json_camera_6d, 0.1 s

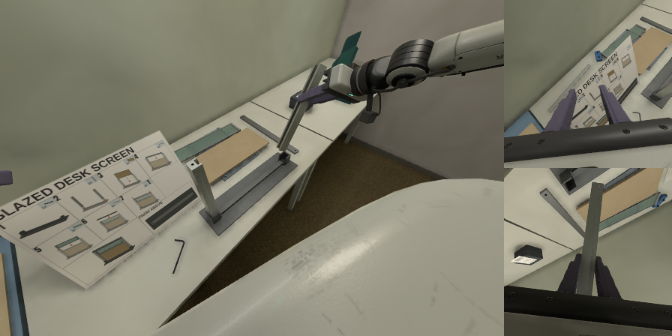R 173 -218 539, -45 -11 88, -88 -8 -46, 27. L -449 19 277, -7 -2 100, 99 -8 7, 50. Base. Head -28 50. Camera 583, 0 -64 -77
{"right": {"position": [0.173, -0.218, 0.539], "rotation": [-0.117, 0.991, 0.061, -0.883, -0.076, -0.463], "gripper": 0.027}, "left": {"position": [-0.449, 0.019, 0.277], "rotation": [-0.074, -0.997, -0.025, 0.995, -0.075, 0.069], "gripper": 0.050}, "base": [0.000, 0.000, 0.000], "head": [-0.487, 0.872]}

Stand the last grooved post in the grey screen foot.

{"right": {"position": [0.167, -0.216, 0.543], "rotation": [0.010, 0.988, 0.156, -0.873, 0.085, -0.481], "gripper": 0.000}, "left": {"position": [-0.449, 0.019, 0.277], "rotation": [-0.074, -0.997, -0.025, 0.995, -0.075, 0.069], "gripper": 0.050}, "base": [0.000, 0.000, 0.000], "head": [-0.486, 0.872]}
